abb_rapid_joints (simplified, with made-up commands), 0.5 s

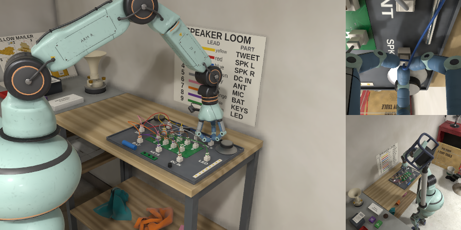R joints 24 50 84 -8 37 12, 520 -274 28, 1 -14 -99, 87 -48 8, 7, tips 0 -14 133, 9 11 134, -6 3 129. Torso joints 306. Base. Camera -412 -900 603, 69 61 -39, 67 -74 2
MoveAbsJ [24.0,50.3,84.0,-8.2,37.1,11.6], v10, fine, tool0;
g_MoveTo 7.5;
Set_thumb [0.0,-14.4,133.5];
Set_index [9.3,10.7,133.6];
Set_middle [-5.7,3.4,129.3];
Set_torso [305.7];
Set_base [0.0,0.0,0.0];

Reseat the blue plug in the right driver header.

MoveAbsJ [23.1,50.0,85.0,-11.6,35.7,13.9], v30, fine, tool0;
g_MoveTo 22.5;
Set_thumb [0.0,-19.2,132.5];
Set_index [16.8,10.6,132.5];
Set_middle [-15.5,9.7,131.7];
Set_base [0.0,0.1,0.0];
